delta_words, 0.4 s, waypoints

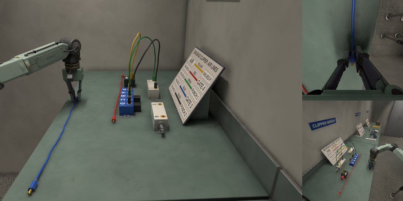R -346 431 1079, -1 100 9, -100 0 -10, 14. Base. Camera 452, 1 38 93, 100 -2 0

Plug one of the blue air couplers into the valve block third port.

R right 4 up 59 near 2 tipnear 2 ccw 2 tipright 2 close 14 B500500500
